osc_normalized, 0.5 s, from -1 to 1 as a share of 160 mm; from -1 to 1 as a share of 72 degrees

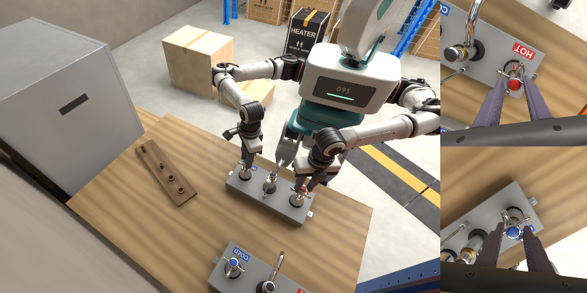R 488 -255 147, 0 0 -100, -75 -66 0, 35. L 519 -28 152, 0 0 -100, -47 88 0, 35. Base. Camera 985 -118 870, -56 -28 -78, -42 91 -3

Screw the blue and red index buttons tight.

[0.000, 0.000, 0.000, 0.002, -0.001, 0.425, 0.66, 0.002, 0.000, -0.002, 0.002, -0.001, 0.699, 0.71, 0.000, 0.000, 0.000]
